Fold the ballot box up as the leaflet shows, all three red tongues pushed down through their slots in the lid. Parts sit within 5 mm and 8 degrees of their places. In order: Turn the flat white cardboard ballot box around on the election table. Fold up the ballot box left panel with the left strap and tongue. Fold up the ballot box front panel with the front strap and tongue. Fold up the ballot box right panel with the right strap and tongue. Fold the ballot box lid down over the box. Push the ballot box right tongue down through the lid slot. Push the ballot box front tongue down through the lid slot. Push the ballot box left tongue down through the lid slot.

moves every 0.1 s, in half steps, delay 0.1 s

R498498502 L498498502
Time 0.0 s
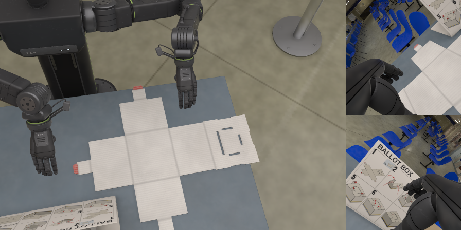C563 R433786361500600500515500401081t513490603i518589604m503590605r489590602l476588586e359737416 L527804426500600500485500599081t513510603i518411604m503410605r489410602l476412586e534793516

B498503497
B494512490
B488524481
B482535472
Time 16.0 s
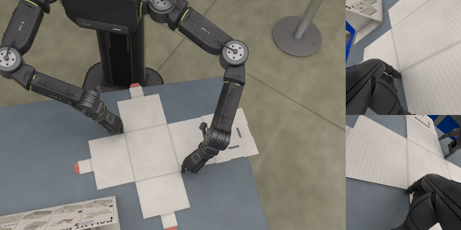C563 R465863421482598505594519472052t513496604i511585605m505536563r492534556l482533550e383800450 L544863386516598509583481552053t513504604i511414604m505464563r492466556l482467550e574794461

R491502524i502498500 L520500591502490498500i502505501
R491502522 L520500593502490498500
R491502520502498502500i502496501 L520500593502490500500
R491502516 L518502593502488500500i502503501
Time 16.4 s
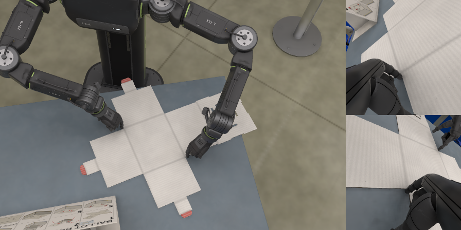C563 R464863425482598505594518472053t513496604i513587604m505536563r492534556l482533550e380800451 L548863403516598510580481557051t513504604i513417605m505464563r492466556l482467550e583790478

R494502512i501495502 L516502593502488500500
L512502595504488500500
Ri501494501 L510500596504488500500
R496502500i501494501 L506500596502488500500i501504502e513482581
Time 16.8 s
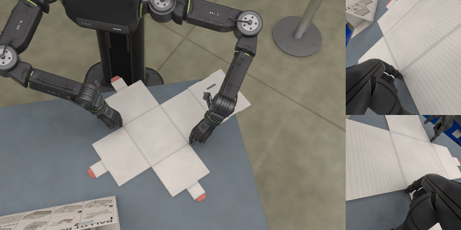C563 R464863426482598505594519473052t513496604i513586605m505536563r492534556l482533550e380800451 L551863418514598511576482563052t513504604i513416605m505464563r492466556l482467550e586786492

R496502496i501494501 L504502596502488498500e509484582
R497502486500502502500i501494502 L496502594502490498500i500504501
R497502476i500494502 L490500594504490500500
R499504464500506502500 L483500589
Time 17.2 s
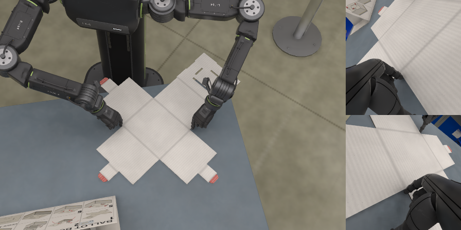C563 R464862425482598505594519473051t513496604i515582606m505536563r492534556l482533550e380800451 L552863433514598512571482568051t513504604i513417606m505464563r492466556l482467550e587783506

R500504452500506502500i498497500 L475502579
R500504454500506502500 L474502561502500500500
R497504468i498501499 L481502535
Ri498503499 L489502518i501501500
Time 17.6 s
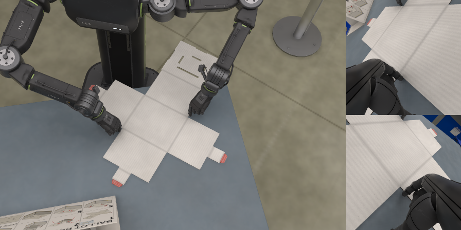C563 R464862419482598506594519471049t513496604i514577607m505536563r492534556l482533550e382801450 L548862445513598513570482569051t513504604i512419606m505464563r492466556l482467550e587780513

R496504496500502502500i498505499
Ri497506499 Li502500500
Ri497506498 Li502499500
Ri498506498
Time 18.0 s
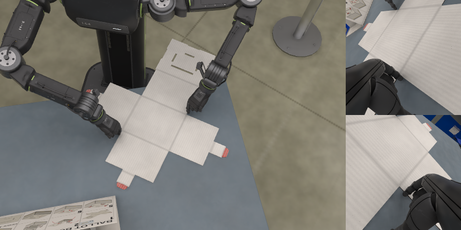C563 R464862417482598506594519470049t513496604i513579606m505536563r492534556l482533550e383801450 L547863447513598513570482569051t513504604i512419606m505464563r492466556l482467550e586779514

Ri499506498 Li502499500
R498504496i499506499 L498502502
R499504478500504502500 L486502509502504498500i502498500
R500504456500506502500i500505499e522496493 L471502517502510498500
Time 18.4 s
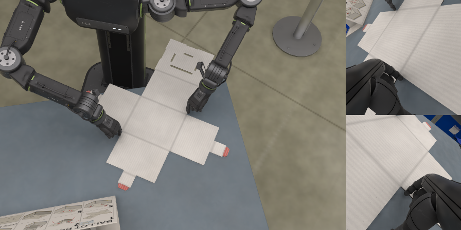C563 R464862417482598506593519470051t513496604i511582605m505536563r492534556l482533550e383801450 L547863447513598513570482569051t513504604i512419606m505464563r492466556l482467550e587779514

R500502440500508502500 L459502520502514498500
R499502432500508502500 L451502516500518498500i502498500
R501502432500508502500 L450502508500520500500
R501502432500508502500i500501500 L448502502500524500500
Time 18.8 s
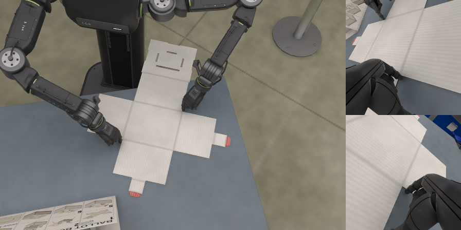C563 R464863408482598507592519467053t513496604i512586605m505536563r492534556l482533550e387801449 L542862449514598512574481565051t513504604i512418606m505464563r492466556l482467550e587779513

R501502434i500499500 L446502498502526500500i502498499
R503502434500506500500 L444502494502528498500
R504502436498506500500i499498500 L442502488502528498500
R506504440498506502500i499498500 L443502484502528498500i501496499
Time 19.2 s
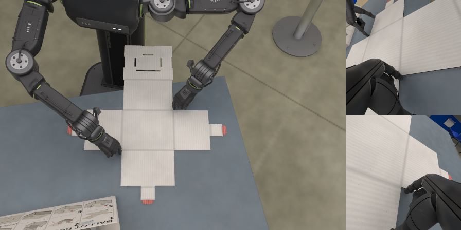C563 R465862396483598508591519463052t513496604i513585605m505536563r492534556l482533550e397802447 L532862448516598510583481552050t513504604i513419606m505464563r492466556l482467550e587782504

R506504452 L449502482500526500500i501495499
R505504464i499499500 L459502484500520500500
L472502489500514500500i500494499
R500502490t500502499i499498499 L486500495
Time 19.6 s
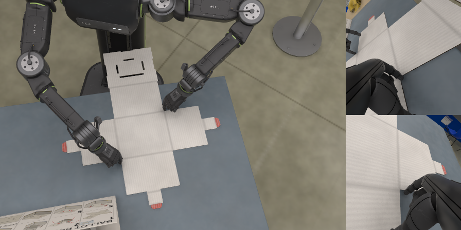C563 R466862388483598508590519462051t513496604i513582605m505536563r492534556l482533550e404803447 L525862446517598508589481541051t513504604i514419606m505464563r492466556l482467550e587785497

R498490496500502502500t500506495i500492490 L494488498
R494472500t500511489i500488486 L496470498500500498500
R486444511498496498500t500511488i500490489e464470497 L487448485498494500500i499498499
R469430527494488494500t501511491i501490495e428466501 L475436469496486504500i499501500
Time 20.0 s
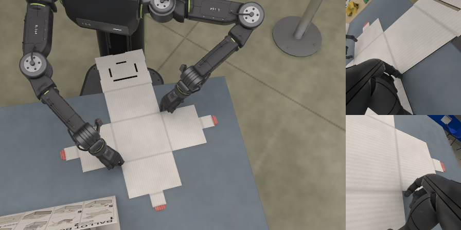C563 R466861387482598508590520461038t513503599i513572597m505536563r492534556l482533550e405802446 L523861444517598507590481538053t513504604i514414605m505464563r492466556l482467550e587785496

R446450546488478488500t501510496i501490499e394482510 L456456440494476510500i499503501
R428484559487468483500t501509499i501495500e373506527 L441484418491470514500
R415512567485464479500t500504500i501495500 L432508403491466516500
R411524571485460477500 L428516397489462516500
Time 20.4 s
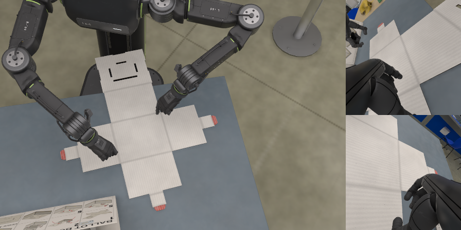C563 R459853392487599501594513469020t514516591i514561592m505536563r492534556l482533550e389798448 L518854436513599506586486549052t513504604i513415605m505464563r492466556l482467550e586787490

R409526573485460477500 L426518397487462516500i500501500
R409526575485460479500t500501500i500499500 L430518403487464516500e460530406
R409528575485460479500t500503500 L449514432490474512500e469518433
R413528569485462479500
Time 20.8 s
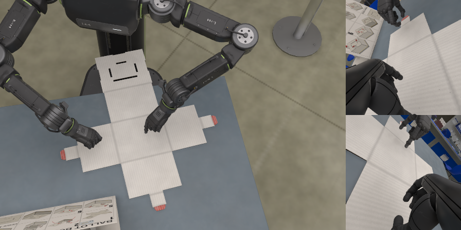C563 R443858405502599489600497494016t514519591i515558592m505536563r492534556l482533550e364807461 L504857417502600502573497568051t513504604i513417606m505464563r492466556l482467550e579793471

R438520550491474486500t500502498i500496498m500500499r500500499l500500499 L490502490
R465510529494486492500t501501500i499500500m501500500r499500500l501500500
Ri500501500r499500500
Rr500500501
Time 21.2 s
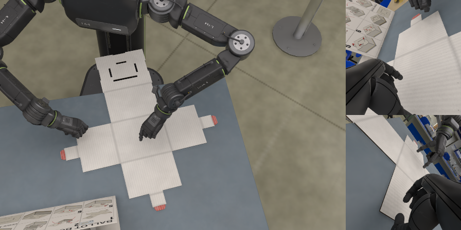C563 R434861412512598483599490509013t514521591i514556591m505536562r491534555l482533550e356810469 L502857414500600500570500571051t513504604i513417606m505464563r492466556l482467550e579793470

hold
R500500502t500500499m499500500
hold
hold
R500500502 L500500502
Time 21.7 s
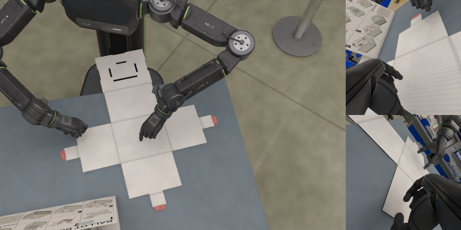C563 R434861412512598484599489509013t515522590i514558591m505536562r492534556l483533550e357810469 L502858414500600500570500571051t513504604i513417605m505464563r492466556l482467550e579793470

hold
R500500502
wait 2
R496500504 L496520504
R494500506500498500500 L494538508
R494500506 L494546508
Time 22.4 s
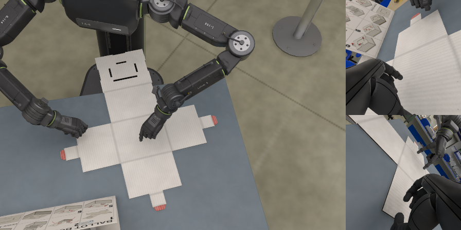C563 R434861412512598484599489509013t515522590i514558591m505536562r492534556l483533550e357810469 L502859414500600500570500571051t513504604i513417605m505464563r492466556l482467550e579793470

L496538506
L498526502500498500500
L500518502
hold
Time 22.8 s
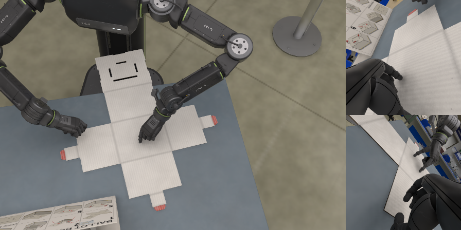C563 R433861413512598484599489510013t515522590i514558591m505536562r492534556l483533550e356810469 L501864415500600500570500571052t512505604i512417605m505464563r492466556l482467550e578795468

Lt501499501
Li502499500
Lt502499501
L502520502
